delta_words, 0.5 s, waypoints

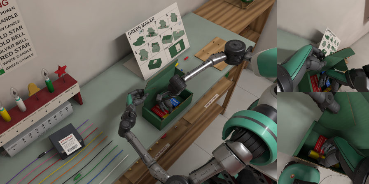R 140 1090 796, 22 94 -28, -59 35 73, 32, tips 15 24 125, 21 71 125, 4 70 126, -12 71 122, -28 73 109. L 33 974 809, 79 16 59, 60 4 -80, 0, tips 16 -42 124, 22 -57 125, 5 -56 122, -12 -55 119, -27 -58 109. Base. Camera 1142, 0 76 64, 100 0 0

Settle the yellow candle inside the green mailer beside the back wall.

R right 1 up 16 away 6 tipaway 5 ccw 14 tipleft 6 close 14t500508500i500493500m500490500r500492500l500492500 L right 0 tipaway 0t501473486i498516493m500503499r500503498l500500500 B500500500
